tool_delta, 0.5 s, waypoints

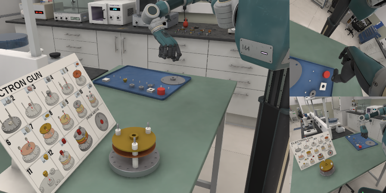R 105 362 1192, -1 100 -1, 71 0 -71, 24, tips 17 20 107, 17 74 108, 6 44 74, -10 40 66, -21 39 60. Base. Camera 523, 0 41 91, 100 1 0

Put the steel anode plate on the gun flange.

R603437512500502470501t500500500i500500500m500499501r500500501l500500500 B500500500
